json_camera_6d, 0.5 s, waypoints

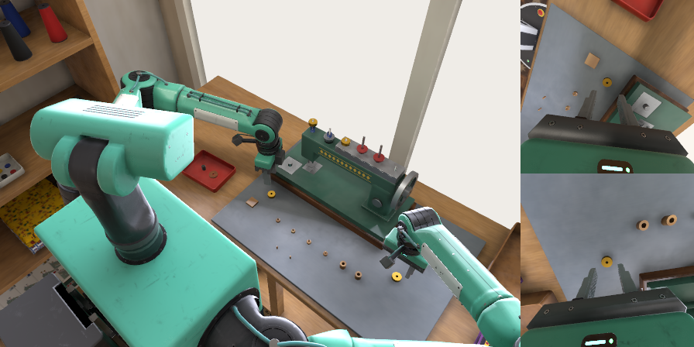R 371 250 1066, 6 64 76, -75 -48 46, 40. L 31 6 1243, 6 65 76, 36 -72 59, 40. Base. Camera 1068, -6 -64 -76
{"right": {"position": [0.371, 0.250, 1.066], "rotation": [-0.664, 0.597, -0.450, -0.745, -0.479, 0.463], "gripper": 0.040}, "left": {"position": [0.031, 0.006, 1.243], "rotation": [-0.932, -0.239, 0.274, 0.359, -0.724, 0.589], "gripper": 0.040}, "base": [0.000, 0.000, 0.000]}

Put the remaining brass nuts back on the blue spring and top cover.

{"right": {"position": [0.372, 0.256, 1.073], "rotation": [-0.664, 0.597, -0.450, -0.746, -0.480, 0.463], "gripper": 0.040}, "left": {"position": [0.034, 0.041, 1.284], "rotation": [-0.978, -0.116, 0.174, 0.201, -0.751, 0.629], "gripper": 0.040}, "base": [0.000, 0.000, 0.000]}
